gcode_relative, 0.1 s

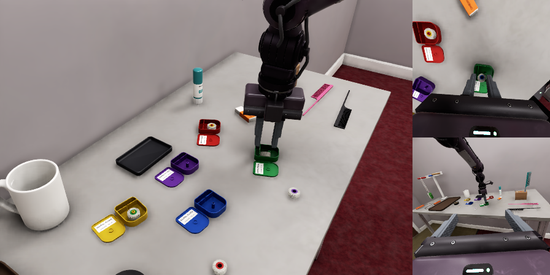R 327 -65 218, 39 91 -13, 91 -41 -12, 110. L 540 386 44, 3 1 -100, -32 -95 -2, 24. Camera -5 635 477, 79 -17 -59, -20 -98 1

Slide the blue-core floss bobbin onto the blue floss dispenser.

T2 G91 G1 X-0.1 Y-0.4 Z-0.3 A0.0 B0.6 C-0.6 S24.7
